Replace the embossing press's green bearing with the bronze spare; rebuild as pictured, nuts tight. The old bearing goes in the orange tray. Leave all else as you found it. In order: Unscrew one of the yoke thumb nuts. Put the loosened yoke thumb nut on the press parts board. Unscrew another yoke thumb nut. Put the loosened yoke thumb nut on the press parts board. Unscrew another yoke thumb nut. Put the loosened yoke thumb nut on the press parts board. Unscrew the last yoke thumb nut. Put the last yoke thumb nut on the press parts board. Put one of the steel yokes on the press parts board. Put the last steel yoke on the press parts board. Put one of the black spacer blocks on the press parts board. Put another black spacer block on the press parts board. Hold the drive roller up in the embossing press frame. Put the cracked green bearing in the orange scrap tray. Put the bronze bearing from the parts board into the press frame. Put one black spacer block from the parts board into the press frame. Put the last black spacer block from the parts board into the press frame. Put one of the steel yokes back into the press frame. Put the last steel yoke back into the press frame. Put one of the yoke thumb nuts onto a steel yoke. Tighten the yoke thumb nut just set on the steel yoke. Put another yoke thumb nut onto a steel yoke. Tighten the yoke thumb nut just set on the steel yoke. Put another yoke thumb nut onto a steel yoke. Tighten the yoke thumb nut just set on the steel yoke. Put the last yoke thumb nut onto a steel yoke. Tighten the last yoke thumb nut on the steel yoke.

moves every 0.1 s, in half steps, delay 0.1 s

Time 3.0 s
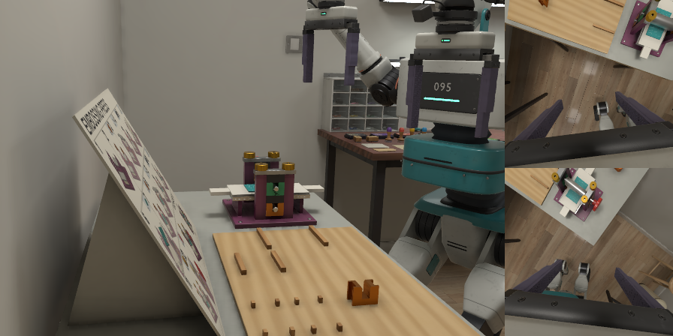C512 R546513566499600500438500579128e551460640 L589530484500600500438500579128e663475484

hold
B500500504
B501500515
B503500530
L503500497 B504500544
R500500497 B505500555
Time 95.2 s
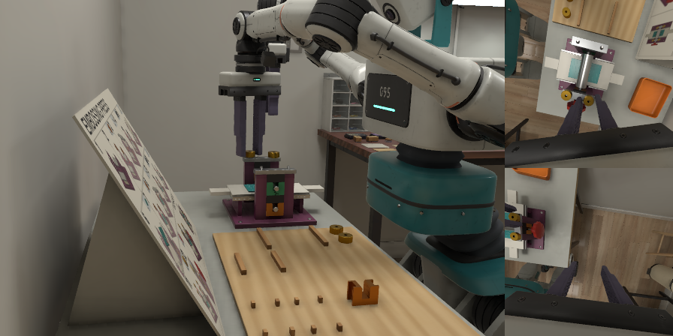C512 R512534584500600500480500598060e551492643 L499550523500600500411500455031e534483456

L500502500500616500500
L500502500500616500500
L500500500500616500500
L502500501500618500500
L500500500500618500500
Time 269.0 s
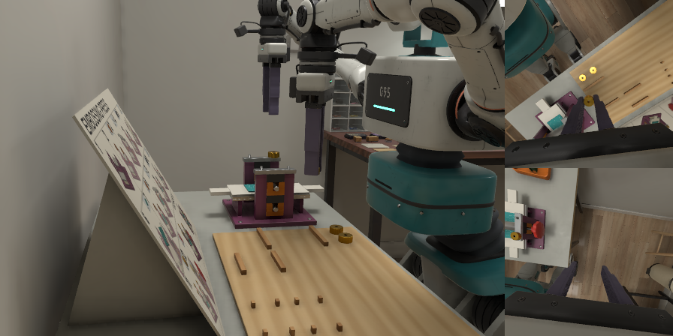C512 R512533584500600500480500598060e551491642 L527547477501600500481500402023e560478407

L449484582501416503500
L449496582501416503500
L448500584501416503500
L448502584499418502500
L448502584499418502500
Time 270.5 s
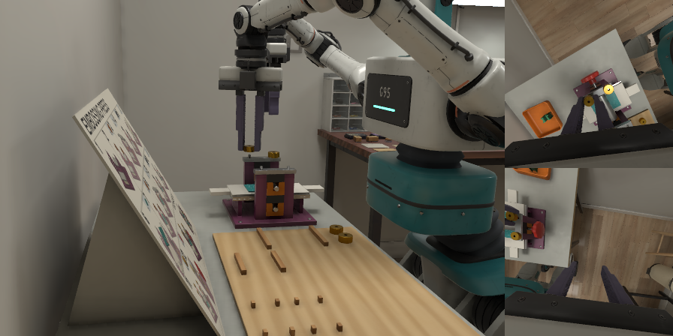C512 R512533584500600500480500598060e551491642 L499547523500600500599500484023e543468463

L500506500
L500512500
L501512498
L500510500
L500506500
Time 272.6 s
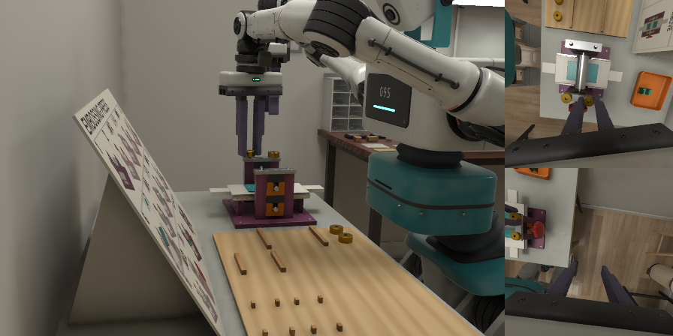C512 R512533584500600500480500598060e551492642 L499550523500600500406500465023e532485455

L499502502500616500500
L499502502500618500500
L499502502500618500500
L499502502500618500500e496512501
L499502502500618500500
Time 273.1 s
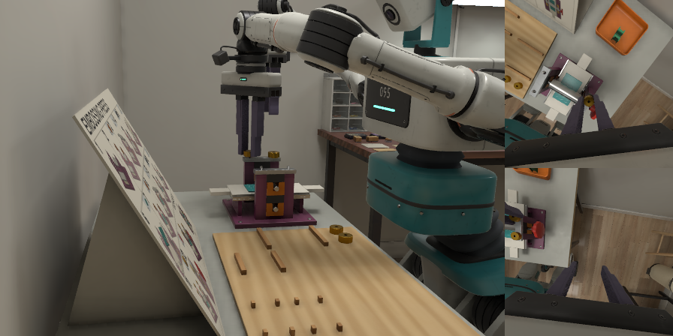C512 R512533584500600500480500598060e551491642 L499550523500600500428500569023e530492455

L499502502500616500500
L500502500500616500500
L500502500500618500500
L500502500500618500500
L500502500500610500510
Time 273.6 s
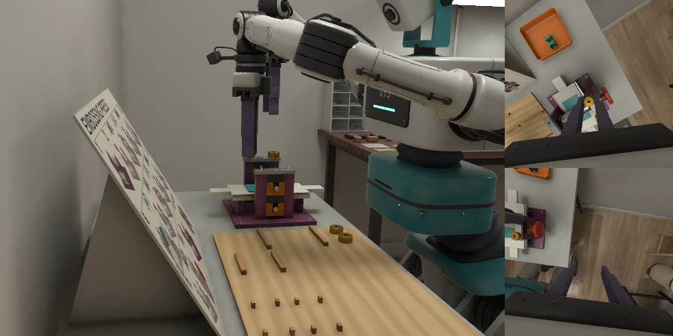C512 R512533584500600500480500598060e551491642 L499550523500600500531500595023e529495455

L500502500500568500507
L500502500500522500500
hold
hold
hold
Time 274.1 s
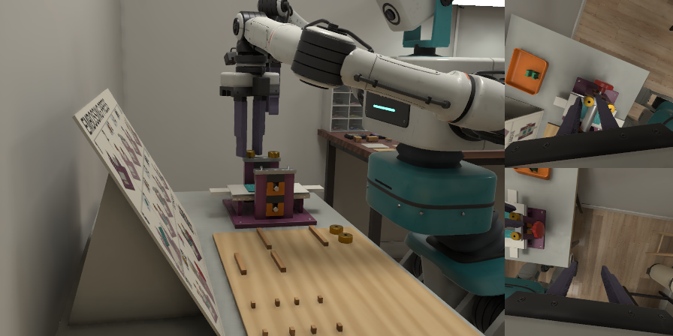C512 R512533584500600500480500598060e551491642 L499550523500600500575500566033e528497455

hold
hold
L500500500500450500500
L500500500500400500500
L500500500500384500500
L500500500500384500500e507480498
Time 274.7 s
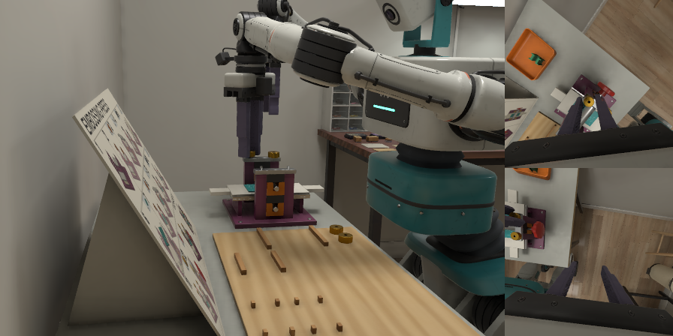C512 R512533584500600500480500598060e551491642 L499550523500600500545500589030e528496455

L500498500500384500500
L500498500500382500500
L500500500500382500500
L500500500500382500500
L499500502502384501500
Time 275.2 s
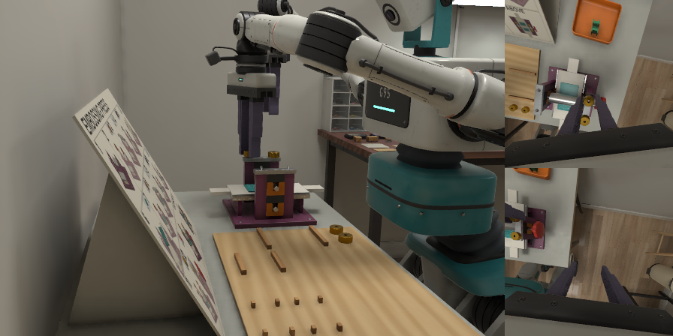C512 R512533584500600500480500598060e551492642 L499550523500600500439501579030e530492455

L500500500500384500500
L500500500500382500500
L500500500500382500500e510474501
L500500500500384500500
L500500500500384500500
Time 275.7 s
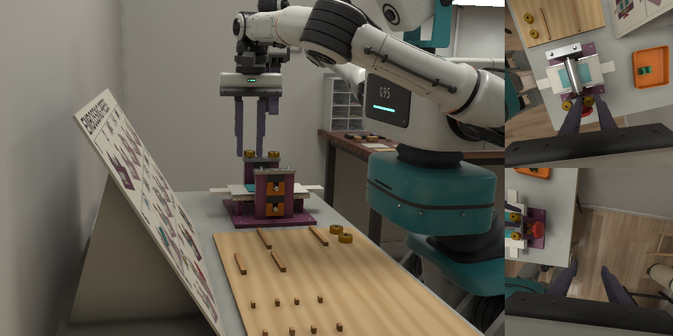C512 R512533584500600500480500598060e551491642 L499550523500600500402500479030e532486456

L500500500500382500500
L500500500500382500500
L500500500499384502500
L500500500499384502500
L500500500500384500500e518470510
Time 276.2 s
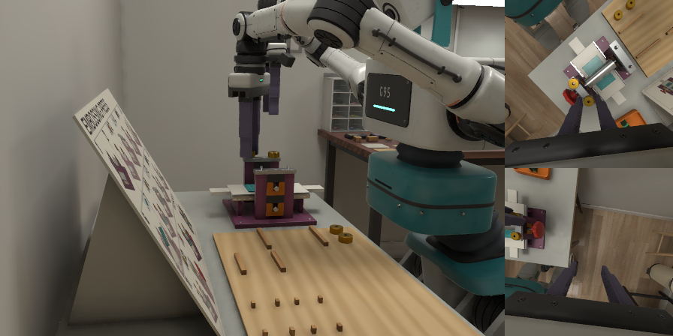C512 R512533584500600500480500598060e551491642 L499550523500600500477500403030e535481457

L500500500500382500500
L500498500500382500500
L500498500500384500500
L500498500500384500500
L500498500500392500469
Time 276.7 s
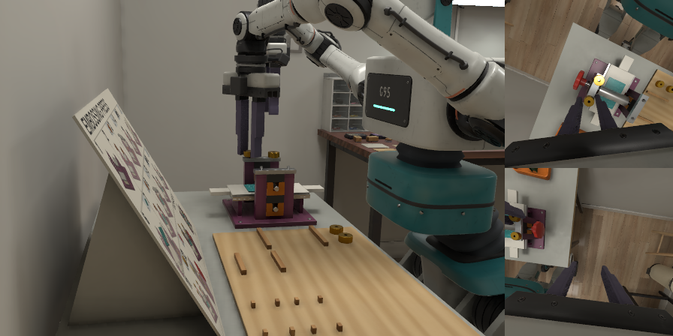C512 R512533584500600500480500598060e551491642 L499550523500600500578500437030e539473460

L500498500500432500500
hold
L500500500500498500500
L500500500500508500500
L500500500500550500500
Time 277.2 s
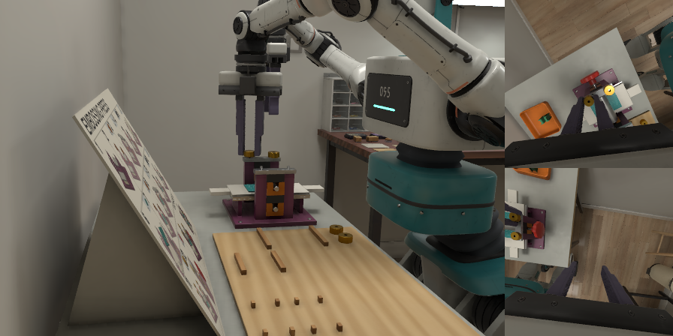C512 R512533584500600500480500598060e551491642 L499550523500600500599500485024e542470462

L500502500500596500500
L500502500500614500500
L500502500500616500500
L500502500500618500500
L500502500500618500500e486522491
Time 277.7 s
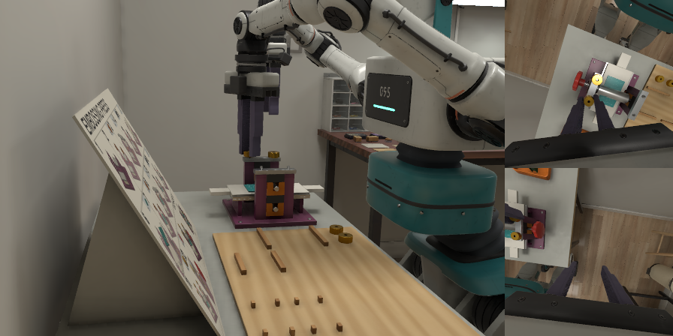C512 R512533584500600500480500598060e551491642 L499550523500600500556500417023e538475459

L500502500500616500500
L500502500500616500500
L499502502500618500500
L499502502500618500500
L499502502500618500500
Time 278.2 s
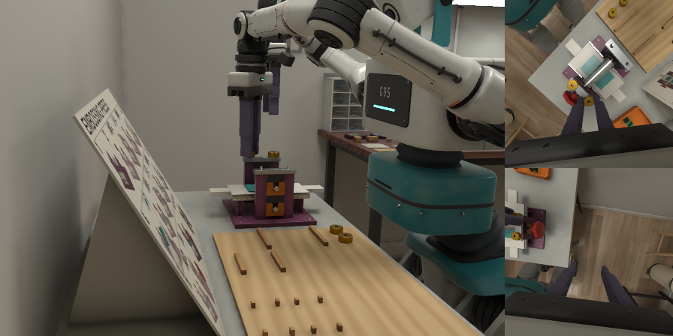C512 R512533584500600500480500598060e551491642 L499550523500600500449500414023e534482456

L499502502500616500500
L499502502500616500500
L499500502500618500500e494514500
L499500502500618500500
L499502502500618500500
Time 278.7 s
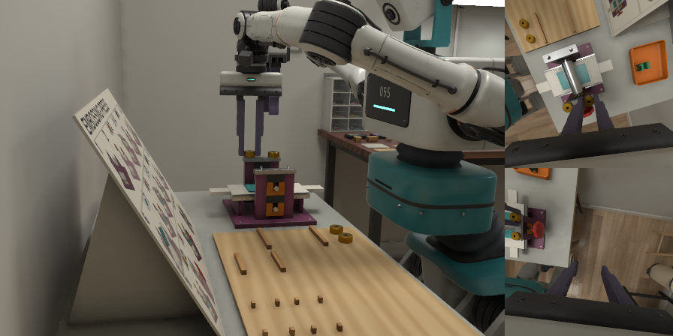C512 R512533584500600500480500598060e551491642 L499550523500600500400500509023e531488455

L499502502500616500500
L499502502500616500500
L499502502500618500500
L499502502500618500500
L500502500500618500500
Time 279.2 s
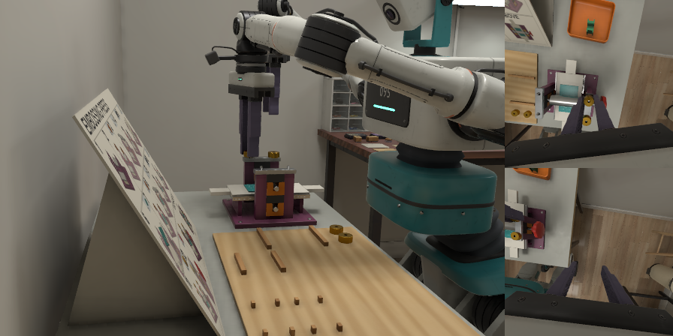C512 R512533584500600500480500598060e551491642 L499550523500600500465500594023e529493455

L500502500500616500500
L500502500500616500500
L500502500500610500510
L500500500500568500507
L500500500500522500500
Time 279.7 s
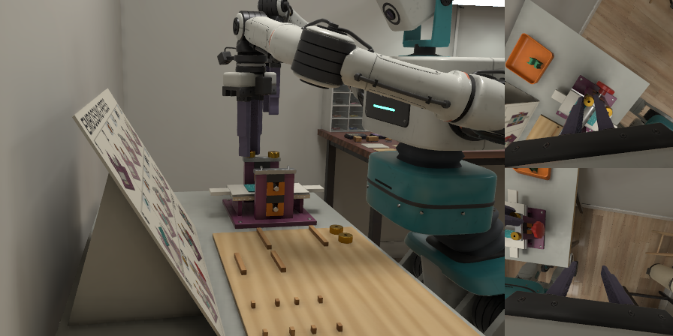C512 R512533584500600500480500598060e551491642 L499550523500600500568500573023e528498455

hold
L500500500500500500500
hold
hold
hold
L500500500500450500500
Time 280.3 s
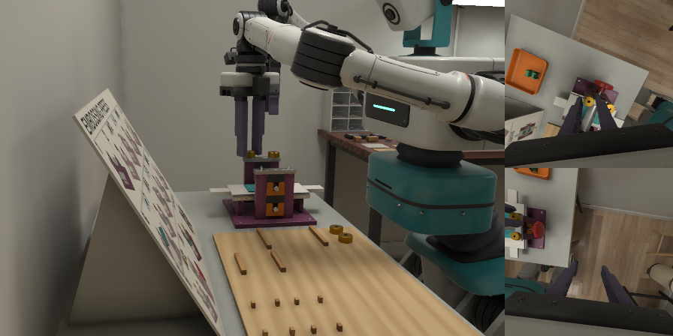C512 R512533584500600500480500598060e551491642 L499550523500600500575500566030e528498455

L500500500500400500500e504482499
L500500500500384500500
L500500500500382500500
L500500500500382500500
L500500500500384500500
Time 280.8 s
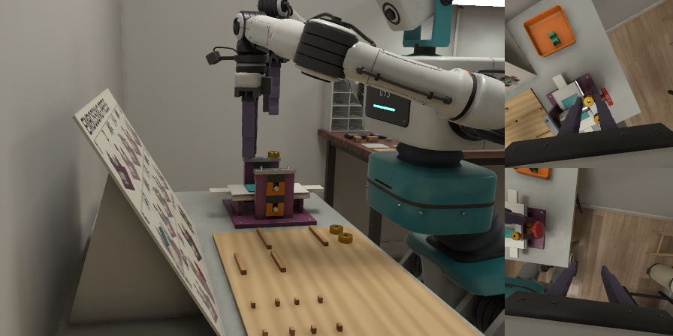C512 R512533584500600500480500598060e551491642 L499550523500600500502500600030e529494455

L502500501500384500500
L500500500500382500500
L499500502502382501500
L500500500502384501500e508478501
L501500498500384500500
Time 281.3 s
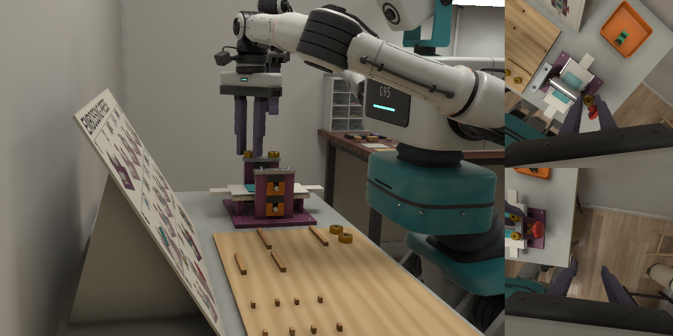C512 R512533584500600500480500598060e551491642 L499550523500600500411500545030e530491455

L500498500500382500500
L499500502500382500500
L500500500500384500500
L500500500500384500500
L500500500500382500500e513472504
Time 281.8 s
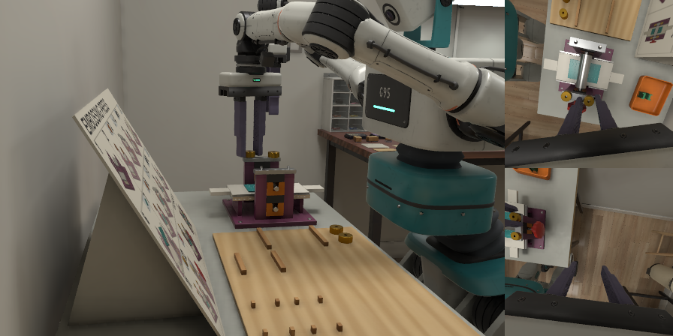C512 R512533584500600500480500598060e551492642 L499550523500600500421500439030e533485456

L500500500500382500500
L500500500500384500500
L500500500500384500500
L500498500499384502500
L500500500500384500500
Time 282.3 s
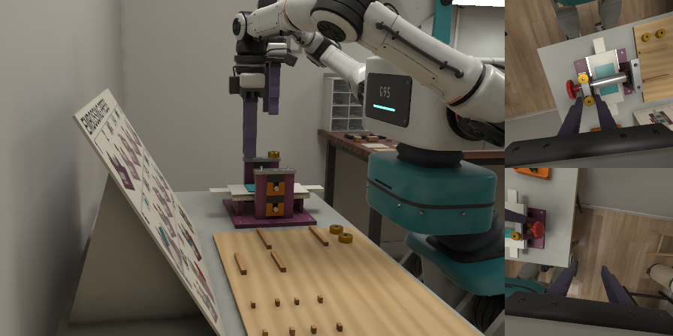C512 R512533584500600500480500598060e551491642 L499550523500600500521500402030e536478458

L500500500500382500500
L500500500500382500500
L500500500500392500469e521472520
L500500500500434500500
L500498500500478500500
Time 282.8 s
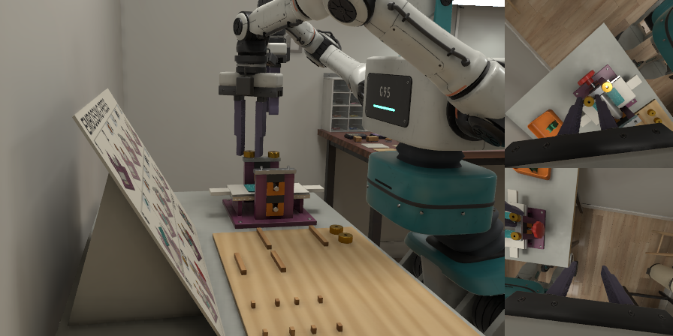C512 R512533584500600500480500598060e551491642 L499550523500600500597500474030e541471462

hold
L500500500500500500500
hold
L500500500500508500500
L500500500500550500500
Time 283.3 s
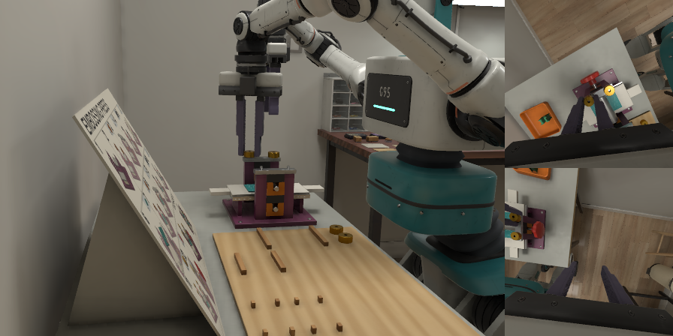C512 R512533584500600500480500598060e551491642 L499550523500600500599500484023e542470462

L500500500500594500500
L500500500500614500500
L498500499500616500500
L498500499500616500500
L498500499500618500500
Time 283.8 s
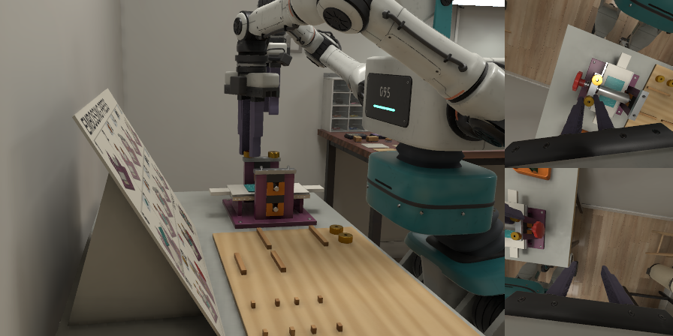C512 R512533584500600500480500598060e551491642 L499550523500600500556500417023e538476459

L498500499500618500500
L497500501500616500500
L497500501500616500500
L497500501500618500500e491520497
L497500501500618500500
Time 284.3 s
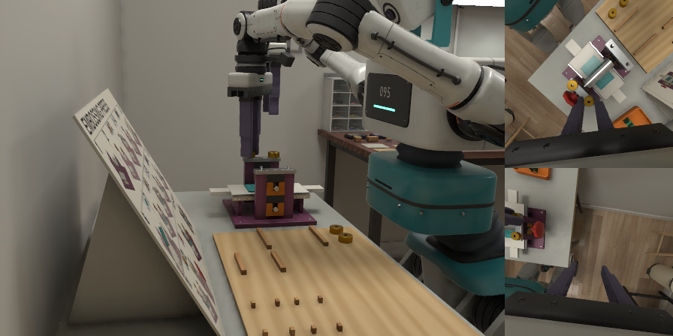C512 R512533584500600500480500598060e551491642 L499550523500600500449500414023e533483456

L499500502500616500500
L499500502500616500500
L499500502500618500500
L499500502500618500500
L499500502500616500500
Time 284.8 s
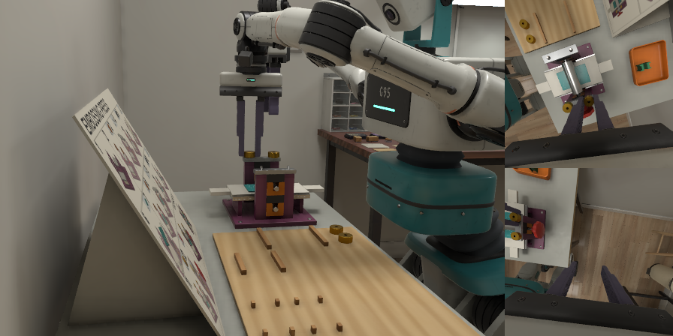C512 R512533584500600500480500598060e551491642 L499550523500600500400500509023e531489455

L499500502500616500500e496512501
L501500503500618500500
L501500503500618500500
L501500503500618500500
L502500501500618500500
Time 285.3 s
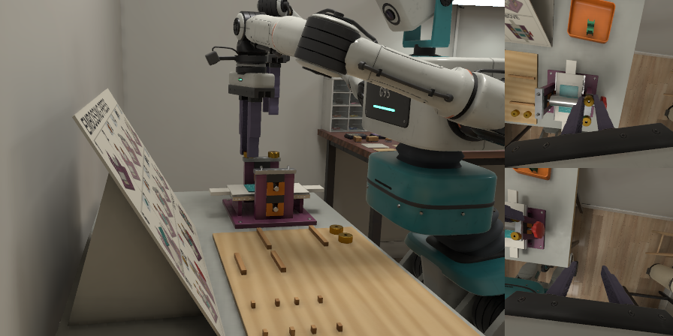C512 R512533584500600500480500598060e551491642 L499550523500600500465500594023e529493455

L502500501500618500500
L502500501500616500500
L502500501500608500510
L500500500500568500508
L500500500498524499500
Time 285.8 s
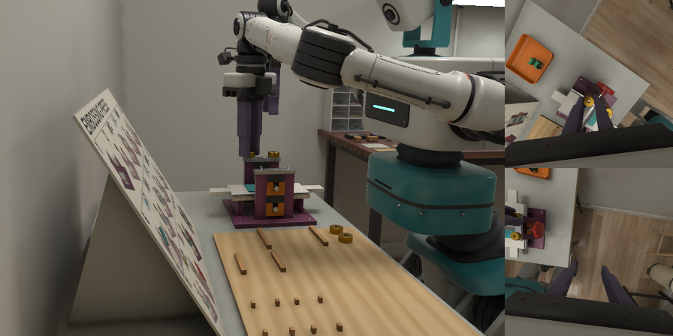C512 R512533584500600500480500598060e551491642 L499550523500600500568500574023e528498455

hold
hold
hold
hold
hold
L500500500502450501500
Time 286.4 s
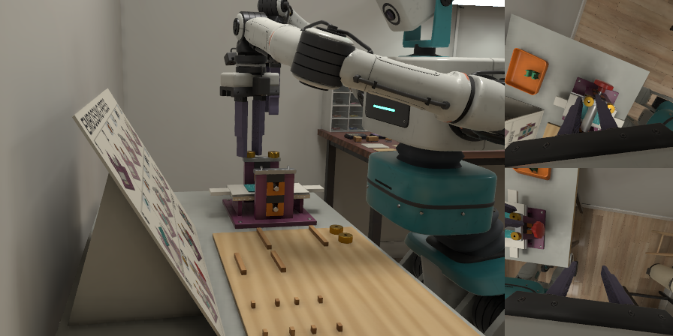C512 R512533584500600500480500598060e551491642 L499550523500600500575500566031e528498456

L500500500502400501500
L500500500500384500500e504482499
L502500501500384500500
L500500500500382500500
L500500500501382498500
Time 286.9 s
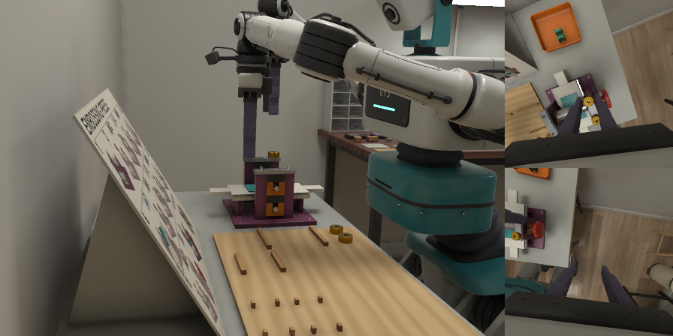C512 R512533584500600500480500598060e551491642 L499550523499600500491500600031e529495455

L500500500500384500500
L500500500500384500500
L500500500500382500500e509478499
L500500500502382501500
L500500500500384500500
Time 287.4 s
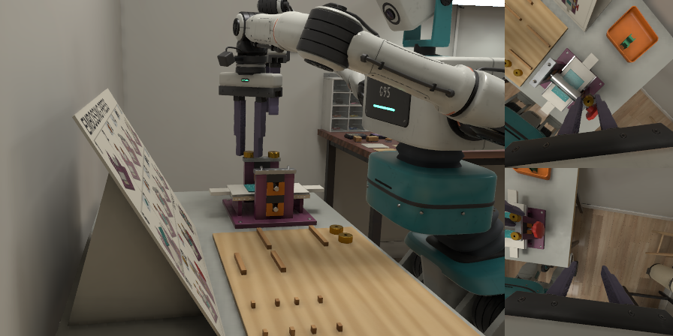C512 R512533584500600500480500598060e551491642 L499550523500600500406500535031e530490455

L500500500500384500500
L500500500500382500500
L500500500500382500500
L500500500500384500500
L500498500499384502500e513474504
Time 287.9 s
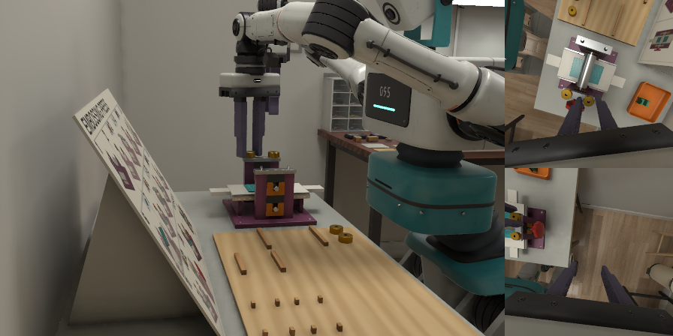C512 R512533584500600500480500598060e551491642 L499550523500600500428500430031e532485456

L500500500500382500500
L500500500502382501500
L500500500500384500500
L500500500500384500500e519470513
L499500502500382500500
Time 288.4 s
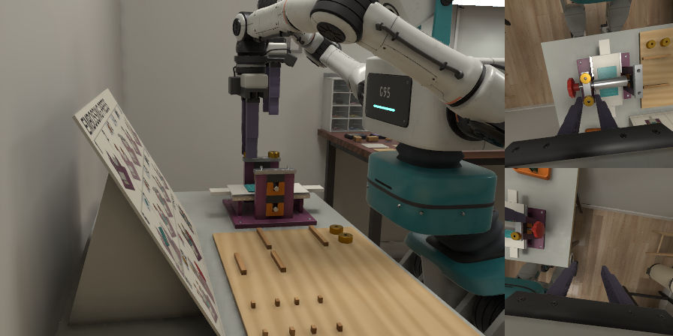C512 R512533584500600500480500598060e551491642 L499550523500600500532500405031e536479457

L500498500500382500500
L500498500500384500500
L501500498500392500469
L500500500500434500500
L500500500500478500500
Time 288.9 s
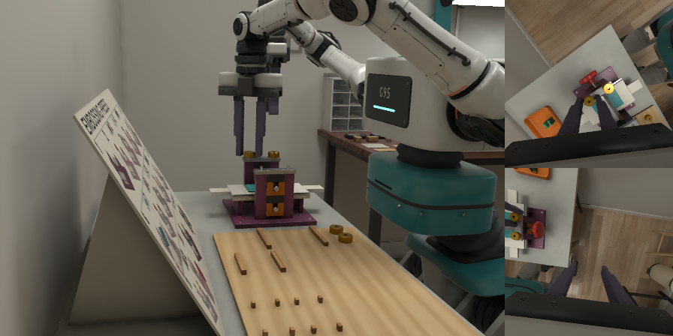C512 R512533584500600500480500598060e551492642 L499550523500600500598500480031e541472461

L500500500
hold
L500500500500500500500
L500500500500508500500
L500500500500550500500
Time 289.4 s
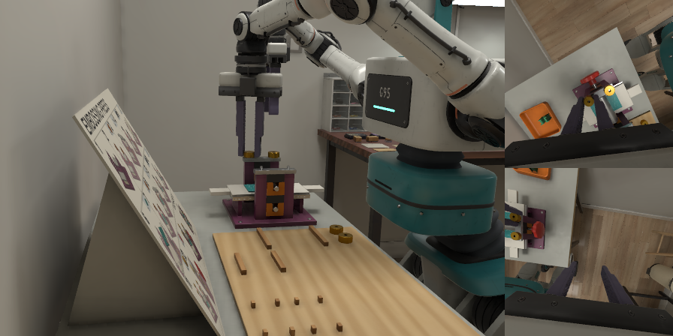C512 R512533584500600500480500598060e551492642 L499550523500600500599500484023e541471462

L500500500500594500500
L500500500500614500500
L500500500500616500500
L500500500500616500500
L500500500500618500500
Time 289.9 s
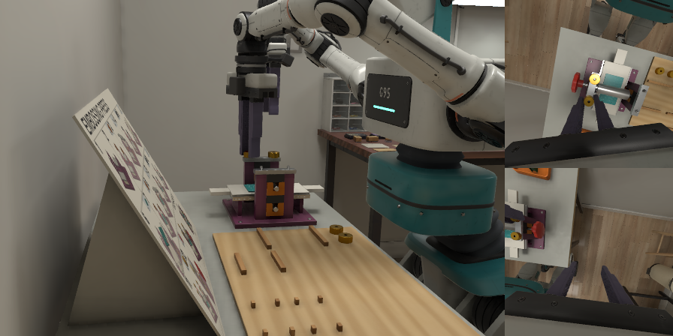C512 R512533584500600500480500598060e551492642 L499550523500600500546500411023e537477458

L500500500500618500500
L499500502500616500500e489520496
L499500502500616500500
L499500502500618500500
L499500502500618500500
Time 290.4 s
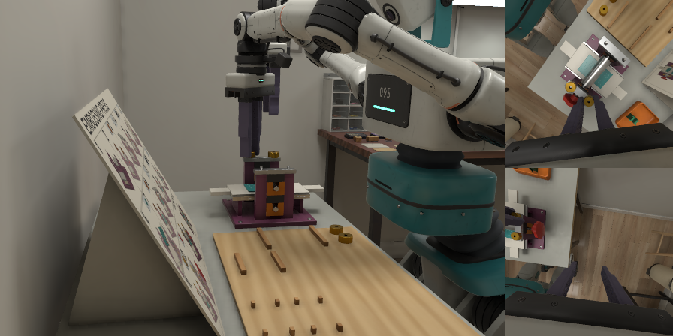C512 R512533584500600500480500598060e551492642 L499550523500600500440500420023e534483456

L499500502500618500500
L499500502500616500500
L499500502500616500500
L499500502500618500500e496510501
L499500502500618500500
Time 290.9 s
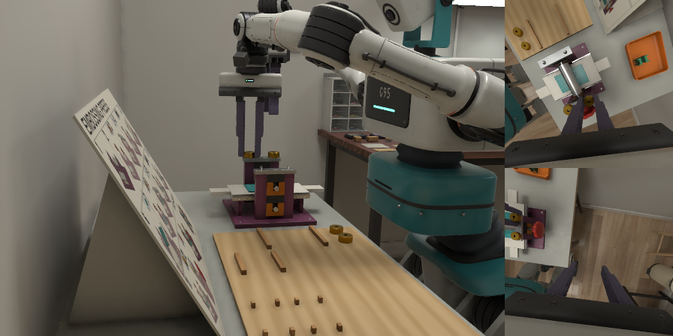C512 R512533584500600500480500598060e551492642 L499550523500600500402500520023e531490455

L499500502500618500500
L499500502500618500500
L499500502500616500500
L499500502500616500500
L500500500500618500500
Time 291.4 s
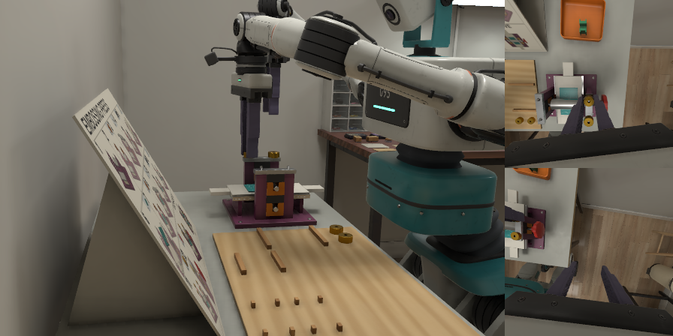C512 R512533584500600500480500598060e551491642 L499550523500600500476500597023e529494455

L500500500500618500500
L500500500500616500500
L500500500500608500510
L500500500500568500507
L500500500500524500500
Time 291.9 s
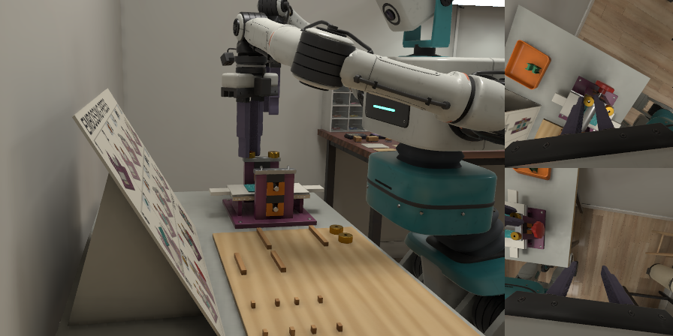C512 R512533584500600500480500598060e551491642 L499550523500600500572500570023e528498455

hold
hold
hold
hold
hold
hold
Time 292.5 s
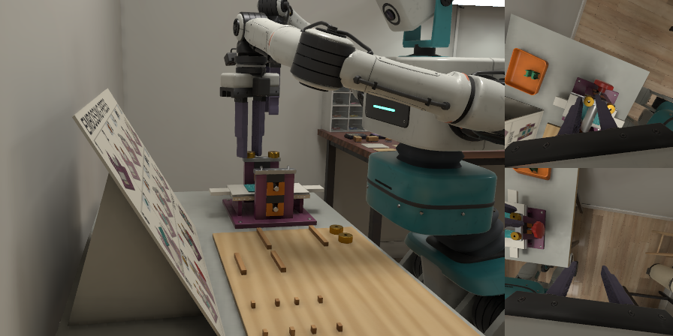C512 R512533584500600500480500598060e551491642 L499550523500600500575500566030e528498455

hold
L500500500500452500500
L500500500500404500500
L500500500500388500500
L502500501500386500500e504482499
L500500500500386500500
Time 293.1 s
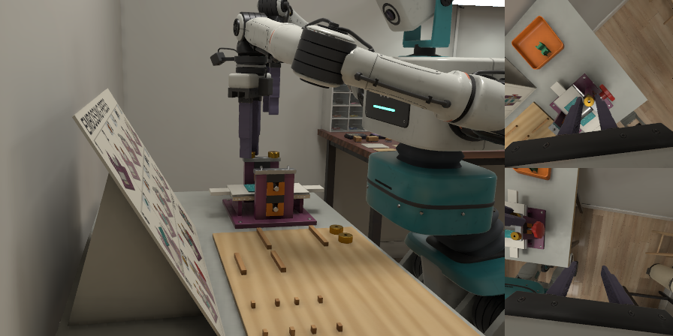C512 R512533584500600500480500598060e551491642 L499550523500600500527500596030e528497455

L500500500500386500500
L500500500500386500500
L500500500502386501500
L500500500502386501500
L500500500500388500500e508480503
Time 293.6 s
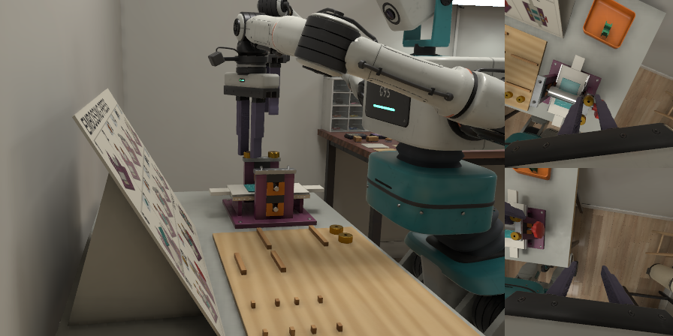C512 R512533584500600500480500598060e551491642 L499550523500600500426500568030e529492455

L500500500500388500500
L499500502500386500500
L500498500500386500500
L500500500502386501500
L500500500502386501500e510476501
